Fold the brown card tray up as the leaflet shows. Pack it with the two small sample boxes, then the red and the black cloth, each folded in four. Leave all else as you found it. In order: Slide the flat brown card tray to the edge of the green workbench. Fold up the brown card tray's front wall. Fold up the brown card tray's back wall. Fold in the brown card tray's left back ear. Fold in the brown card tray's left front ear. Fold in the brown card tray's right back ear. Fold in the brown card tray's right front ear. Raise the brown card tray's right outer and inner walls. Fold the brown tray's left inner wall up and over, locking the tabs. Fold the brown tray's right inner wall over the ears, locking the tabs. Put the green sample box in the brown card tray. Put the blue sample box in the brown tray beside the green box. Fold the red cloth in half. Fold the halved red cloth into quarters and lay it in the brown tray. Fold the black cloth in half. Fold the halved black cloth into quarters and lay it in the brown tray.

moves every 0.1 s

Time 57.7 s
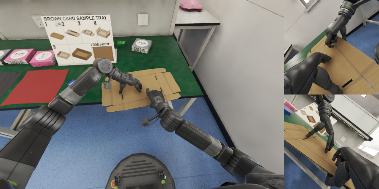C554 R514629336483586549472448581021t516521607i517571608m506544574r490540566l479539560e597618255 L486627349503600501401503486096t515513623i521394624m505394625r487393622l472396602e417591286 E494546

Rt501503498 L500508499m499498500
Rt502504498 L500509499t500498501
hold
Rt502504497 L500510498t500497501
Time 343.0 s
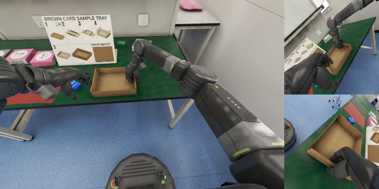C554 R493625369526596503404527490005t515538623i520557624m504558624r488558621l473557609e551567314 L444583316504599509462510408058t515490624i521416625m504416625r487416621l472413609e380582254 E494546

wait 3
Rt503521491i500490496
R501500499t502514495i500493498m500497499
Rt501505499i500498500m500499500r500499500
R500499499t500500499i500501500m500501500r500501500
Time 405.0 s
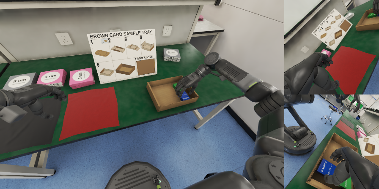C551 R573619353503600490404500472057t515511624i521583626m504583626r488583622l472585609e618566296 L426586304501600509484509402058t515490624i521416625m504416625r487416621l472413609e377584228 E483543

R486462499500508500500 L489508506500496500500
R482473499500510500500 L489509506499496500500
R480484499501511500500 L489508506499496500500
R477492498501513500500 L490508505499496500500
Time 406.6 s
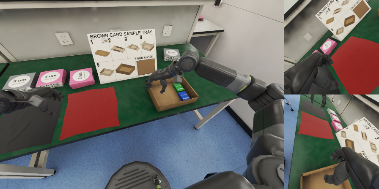C551 R523606347499600496408501540057t515511624i521583626m504583625r488584622l472585609e613565302 L413601314500600503505503400059t515491624i521416625m504416625r487416621l472413609e380588227 E483543

R459498493501514500500 L497509505500496500500
R460499494501514500500 L497510505499497500500
R461499495501514500500 L497510505499497500500
R462500495501514500500 L498511505500497500500
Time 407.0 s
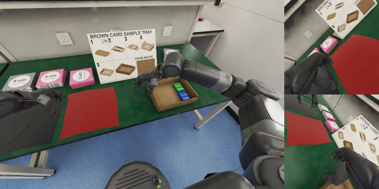C551 R507606345499600497418501557058t515510624i521583626m504583625r488584622l472586609e602568310 L412605317500600502510502401059t515491624i521416625m504416625r487416621l472413609e381590228 E483543

R462501495501515500500i500501499r500501500e464506520 L498511505500497500500
R461503496501515499500 L498511505500497500500
R459504497501515499500i500501500 L498511505500497500500
R459507497501515499500 L499512505499497500500
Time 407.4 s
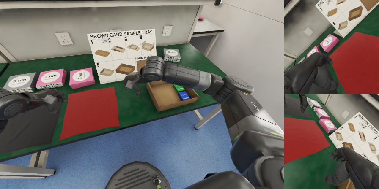C551 R492607344499600498431501572058t515510624i522584625m504583625r488584622l472586609e587571318 L411610319500600502514502401059t515491624i521416625m504416625r487416621l472413609e382592228 E483543

R460508496501515500500 L499512505
R463510496501515500500 L500511505500498500500
R465510495501514500500t500499500m500501500l501501500 L500511504500497500500
R468512494501514499500 L501512504500497500500
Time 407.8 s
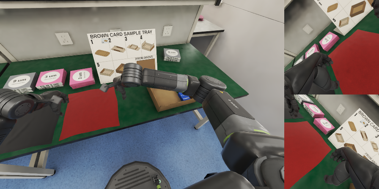C551 R477611343500600499446501584058t515510624i521584625m504584625r488584622l472586609e569576321 L410615321500600501517501402059t515491624i521416625m504416625r487416621l472413609e384594229 E483543

R472513494501514499500e460507501 L501512504499497500500
R477517493501513500500e466508498 L502513505499497500500
R481520493501512500500e473510496 L502512505
R487522493500509500500 L503510503500498500500
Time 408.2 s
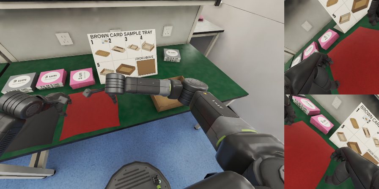C551 R467618340500600500462500593059t515510624i522584625m504584625r488584622l473587609e555579321 L411621323500600500521500402059t515491624i521416625m504416625r487416621l472413609e386597230 E483543

R492519495500506500500 L501507502
R497511497 L501503501
hold
hold
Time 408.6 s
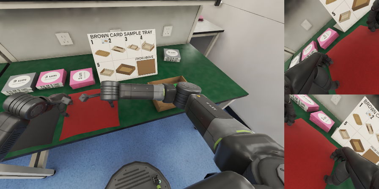C551 R464623339500600500467500595059t515510624i521584625m504584625r488584622l473587609e552582320 L411623324500600500522500403059t515491624i521416625m504416625r487416621l472413609e387598230 E483543

hold
hold
R501499500
R502500500
hold
R502499500
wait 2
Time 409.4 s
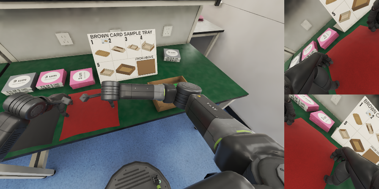C551 R465623339500600500467500594059t515510624i521584625m504584625r488584622l473587609e552582320 L411623324500600500522500403059t515491624i521416625m504416625r487416621l472413609e387598230 E483543

hold
R501502499 L501502500500499501500
R501505499 L501505500
R501507499 L501508500
R500506499 L501508499
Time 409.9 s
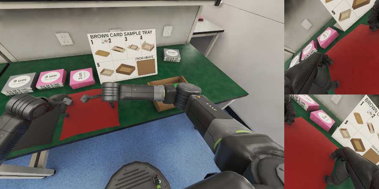C551 R465625339500600500467500594059t515510624i521584625m504584625r488584622l473587609e552583319 L411625324500600500523500403059t515491624i521416625m504416625r487416621l472413609e387598230 E483543

R500507499501501501500 L501508499
R500506499 L501506500
R501504499 L501504500
hold
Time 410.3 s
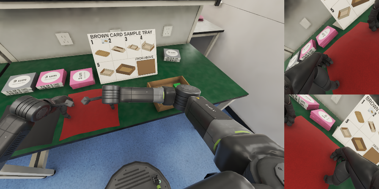C551 R464628339500600501468499595059t515510624i521584625m504584625r488584622l473587609e552585318 L411628324500600500523500403059t515491624i521416625m504416625r487416621l472413609e388599229 E483543

hold
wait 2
R501500499 L501500499
R501502499 L501501499
R501503499 L501502499
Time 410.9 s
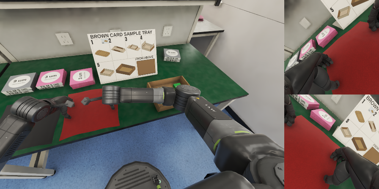C551 R464629339500600501468499595059t515510624i521584625m504584625r488584622l473587609e552585318 L411628324500600500523500403059t515491624i521416625m504416625r487416621l472413609e388600229 E483543

R501502500 L501503500
R501503500 L501504500
Li500499500m501499500
hold
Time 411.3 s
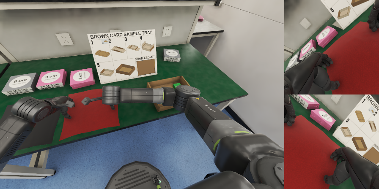C550 R464629340499600500468499595060t515509624i521584625m504584625r488584622l473587609e552585319 L410629325499600501523501403059t515491624i521417625m504416625r487416621l472413609e388600230 E483543

Ri499501500m500500501 L501503499
hold
R501502499 Lt501499500m500499501
R501502499m500501501 Li500498500
Rt500501500r500498500l500498500 Li499500500r500502500l500502500
Rt500506500i500497500m500499500r500494500l500494500 Lt500494500i500503500m500501500r500506500l500506500
Rt501511500i500495500m500497500 L501502499t501490500i500506500m500502500
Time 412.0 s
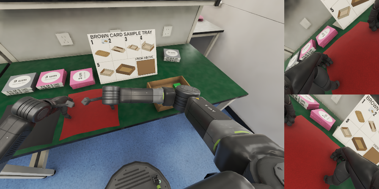C550 R464629339499600501468499595059t515510624i521584625m504584625r488582622l473584609e552585319 L410629324499600501523501403059t515490624i521417625m504416625r488418621l472416609e388600229 E483543

Rt501513500i500494500m500496500l500496500 Lt501487499i500507500m500503500
Rt501513499i500494500m500495500r500497500l500497500 Lt501487499i500507500m500505500r500503500l500503500
R501502500t500508499i500495500m500495500r500496500l500496500 L501503499t500493499i500506500m500505500r500504500l500504500
Rr500495500l500496500 Lr500505500l500505500
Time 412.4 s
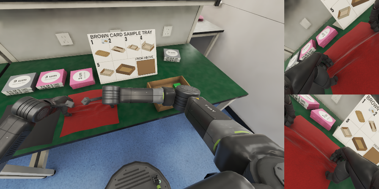C550 R464629339499600501468499595040t516523624i521577625m504579625r488577622l473579609e552585318 L410629324499600501523501403039t516476623i521423625m504421625r488423621l472422609e388600229 E483543

R502501499t500499500i500499500m500498500r500498500l500499500 Lt500502500i500502500r500502500l500501500
Rt500494501i500502500m500501500r500503500l500503500 Lt500507501i500499500m500499500r500497500l500497500
Rt500491501i501503500m500502500r500505500l500505500 Lt499509501i500497500r500494500l500494500
Rt500491501i501503500r500505500 Lt499508501
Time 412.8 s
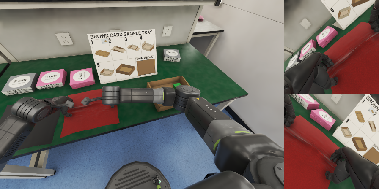C550 R464629339499600501468499595042t515520624i521577625m504578625r488577622l473580609e552585318 L410629324500600501523501403043t515480624i521423625m504422625r488423621l472420609e388600229 E483543

Rt500492501i500502500m500502501 Lt500507500i500497500m499499500
Rt500493500 Lt500506500
R501502499m500501500 Lm499499500
Rt500499500m500501500r500498500l500498500 Lt500501500i500499500r500502500l500502500
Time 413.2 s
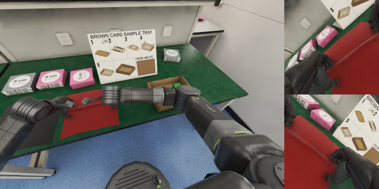C550 R464629339499600501468499595052t515512624i521579625m504579625r488580622l473581609e552585319 L410629324500600501523501403050t515487624i521421625m504421625r488420621l472418609e388600229 E483543

Rt500507500i500497500m500499500r500494500l500494500 Lt500494500i500502500m500501500r500506500l500506500
Rt501514499i500494500m500497500 Lt501488499i500505500m501502500
R501503500t501519497i500491499m500495499 Lt501482498i500508500m501504500
Rt501517497i500492499m500495499r500497500l500498500 Lt501483497i500509499m500505499r500502500l500502500
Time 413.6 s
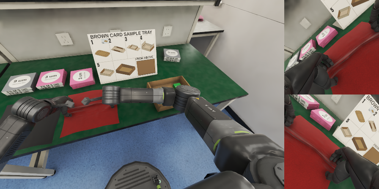C550 R464629339499600501468499595036t516525623i521574625m504576625r488575622l473576609e552585319 L410629324500600501523501403037t516476623i521425625m504423625r488426621l472424609e388600229 E483543

R501502499t500508499m500495500r500495500l500496500 Lt501490498i500508499m500505499r500504500l500504500
Rt500501501l500496500 Lt500497500m500504500r500504500l500504500
Rt500496501i500499500m500499500r500498500l500498500 Lt500503502i500501501m500501501r500502500l500502500
R502502499t499491502i500503501m500501501r500503500l500503500 L501503499t499510502i500497501m500499501r500498500l500498500
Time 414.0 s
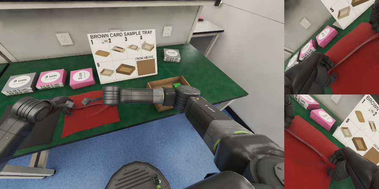C550 R464629339499600501468499595024t516531623i521569624m504572624r488570622l473572609e552585318 L411629324500600501523501403023t516468622i521431624m504428624r488430621l472428609e388600229 E483543

Rt499488502i500505501m500503501r500505500l500505500 Lt499512502i500495501m500498501r500496500l501496500
R502503499t499489502i500505501 L501503499t499510501i500494501m500498501r500496500
Rt500490501i500504500 Lt500509501i500494501m500497501l500498500
R501503499t500491501 Lt500508501i500495501
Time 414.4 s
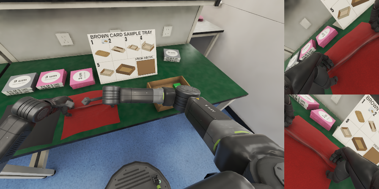C550 R464629340499600501468499595035t515523624i521574625m504574625r488575622l472577609e552586319 L410629325500600501523501403035t515478624i521428625m504427625r488425621l473424609e388600229 E483543

Rt500491501i500502500 Li500495501m500497501
Rt500497500i500498500m500499500r500498500l500498500 Lt500501500i500498500m500499500r500502500l500502500
Rt501504500r500495500l500495500 L501503498t500494500i500502500m500501500r500507500l500506500
R502502499t501511499i500495500m500498500 Lt501489498i500505499m500503499
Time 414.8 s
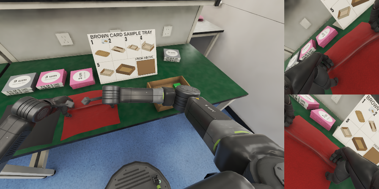C550 R464629340499600500468499595039t515520624i521574625m504573625r488573622l472575609e552585319 L410629324500600501523501403039t515481624i521426625m504426625r488428621l472426609e388600229 E483543

Rt502517497i500493499m500497499 Lt501484497i500508499m500504499
Rt502518496i500492498m500495499r500498500l500498500 Lt501484496i500509498m500505499l500502500
R501502499t501511497i500493498m500495499r500497500l500497500 L501502499r500502500l500502500
Rt500503500i500497500m500497500r500496500l500496500 Lt500496500i500504500m500503500r500503500l500503500
